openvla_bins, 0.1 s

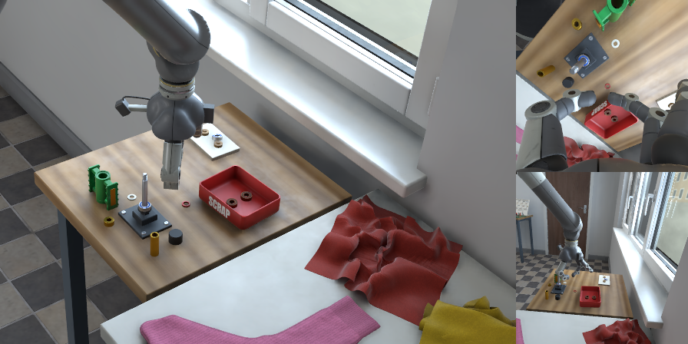R -152 3 1503, -9 79 60, 3 -60 80, 18, tips 0 -22 158, 30 124 157, 0 20 160, -30 124 158. Base. Camera 1007, 8 -79 -60

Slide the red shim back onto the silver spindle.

131 135 137 127 119 123 31 128 128 128 128 128 128 128 128 128 128 128 128 128 128 128
